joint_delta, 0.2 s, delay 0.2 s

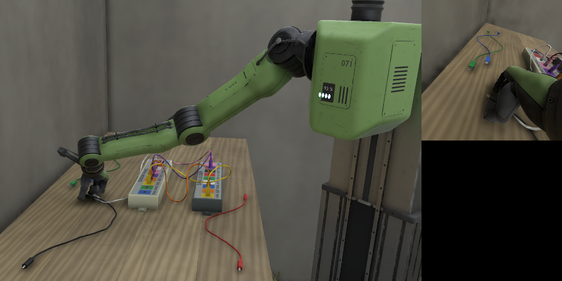R joints 25 42 45 -82 126, 403 -659 0, 22 -20 -95, -79 -61 -5, 14, tips 17 27 106, 17 68 108, 6 44 75, -10 40 66. Torso joints 778. Base. Camera 898 510 543, -62 -73 -27, -77 64 4

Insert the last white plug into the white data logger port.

R506496480519495501t500500500i501500500m500500500r500500500 B500500500
